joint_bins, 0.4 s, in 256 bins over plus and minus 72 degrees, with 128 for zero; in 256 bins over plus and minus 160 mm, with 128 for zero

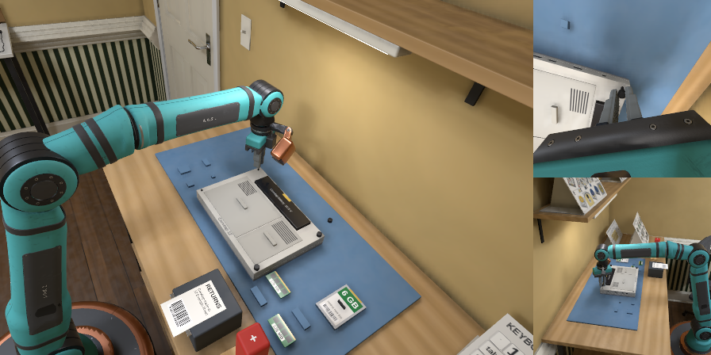R joints 9 11 85 0 84 66, 763 -114 80, 0 0 -100, 97 25 0, 13. Base. Camera 134 -617 743, 60 44 -67, 65 -75 8

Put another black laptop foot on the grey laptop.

128 128 129 128 127 128 20 128 128 128
